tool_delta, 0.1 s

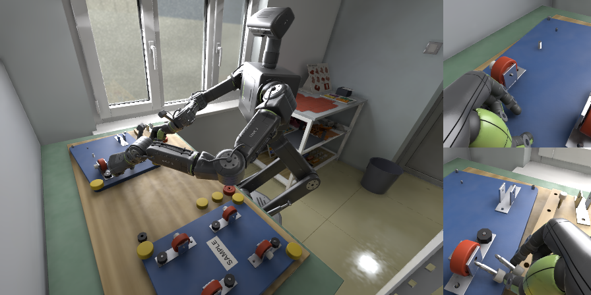R -282 506 796, -38 85 -37, -70 0 72, 2, tips 16 35 124, 16 60 125, 7 44 66, -10 42 59, -21 40 53. L -349 525 653, -7 86 50, 99 0 14, 14, tips 15 -26 124, 15 -68 125, 6 -44 74, -9 -40 66, -21 -39 59. Base. Camera 565, 4 52 85, 100 -8 0

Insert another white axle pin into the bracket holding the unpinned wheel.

R503499501497497493498t501505499i501495499m500500500r500500500l500500499 L493502512500499500499t492500499i500500500m500500500r500500500l500500501 B500500500
